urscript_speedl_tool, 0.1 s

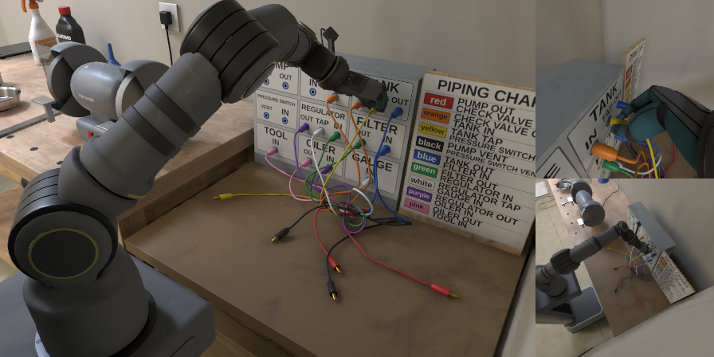R 214 313 801, 42 75 51, 77 0 -64, 2, tips 14 28 104, 15 48 106, 5 38 52. Base. Camera 550, 0 51 86, 100 1 0

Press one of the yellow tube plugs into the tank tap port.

speedl(in_tool([0.010, -0.001, 0.010, -0.03, 0.03, 0.04]), a=5)
rq_move(255)
set_thumb([0.011, 0.000, 0.001])
set_index([0.007, -0.011, -0.009])
set_middle([0.000, 0.000, 0.000])
set_base([0.000, 0.000, 0.00])
